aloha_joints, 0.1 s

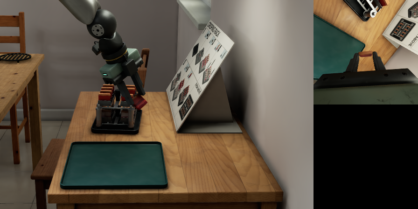R joints 21 31 18 107 9 22 33, 619 -30 154, 39 16 -91, 67 62 40, 37. Torso joints 582. Base. Camera 600 -1338 564, 6 95 -31, 100 -5 2
[0.374, 0.539, 0.306, 1.868, 0.161, 0.377, 0.580, 0.33, 0.582, 0.000, 0.000, 0.000]

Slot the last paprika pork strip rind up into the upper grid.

[0.344, 0.527, 0.319, 1.835, 0.240, 0.486, 0.681, 0.32, 0.582, 0.000, 0.000, 0.000]
